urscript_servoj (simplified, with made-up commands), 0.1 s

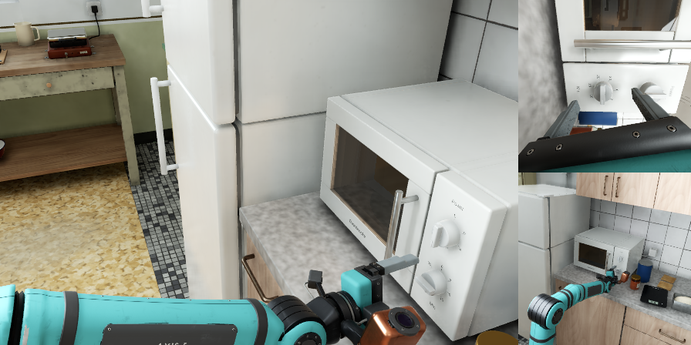R joints 20 8 103 -14 -21 89, 895 -280 53, 97 -26 -2, 8 23 97, 93. Camera 324 -563 607, 56 66 -49, 76 -65 0
servoj([0.3461, 0.1376, 1.8029, -0.2429, -0.3630, 1.5560])
rq_move(39)

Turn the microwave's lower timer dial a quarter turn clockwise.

servoj([0.3449, 0.0592, 1.8737, -0.2464, -0.3540, 1.5599])
rq_move(1)
